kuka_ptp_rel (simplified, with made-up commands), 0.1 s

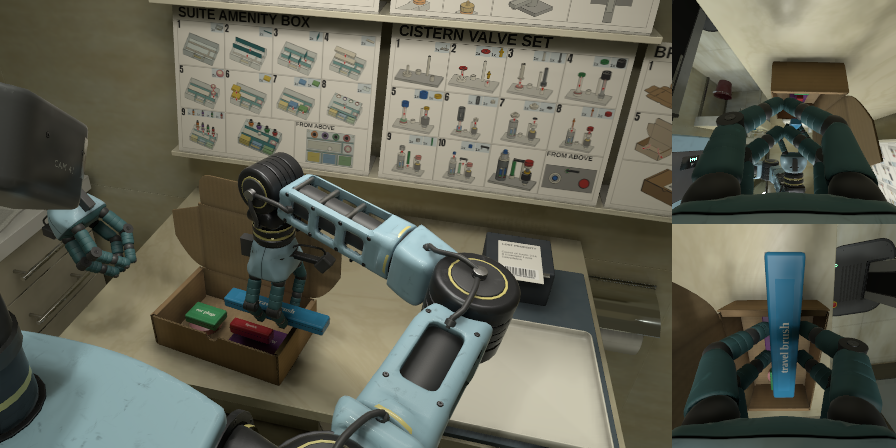R joints 90 25 -83 93 -90 97 76, 474 -60 103, 0 -1 -100, -99 15 0, 24, tips 18 -20 130, 19 21 131, -19 20 130, -19 -20 131. L joints 109 62 -115 90 -36 73 8, 481 206 133, -11 -69 -71, 99 -15 -1, 0, tips 18 6 130, 19 -7 130, -19 -7 131, -19 6 131. Torso joints 658. Base. Camera -146 -289 690, 82 18 -55, 24 -97 2

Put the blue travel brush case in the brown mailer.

R: PTP_REL {A1 0.26, A2 -4.69, A3 -0.29, A4 -5.31, A5 -0.23, A6 -0.15, A7 -0.55}
R: GRIP(9.9)
